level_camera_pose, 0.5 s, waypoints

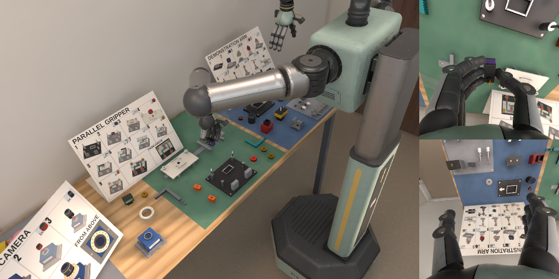R 280 756 1481, 0 100 0, -70 0 -72, 126, tips 0 -75 145, 23 74 147, 0 74 147, -23 74 147. L -89 995 1102, 0 100 -1, -56 -1 -83, 16, tips 0 19 144, 23 -14 146, 0 -15 147, -23 -15 147. Base. Camera 1098, -6 67 74, 100 9 0
R570689620500600500430500428126t500500500i500500500m500500500r500500500 L478749525500600499444499417016t500500500i500500500m500500500r500500500 B500500500

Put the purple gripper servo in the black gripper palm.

L489753509501600499528499404001t500495498i500503499m500505498r500503499
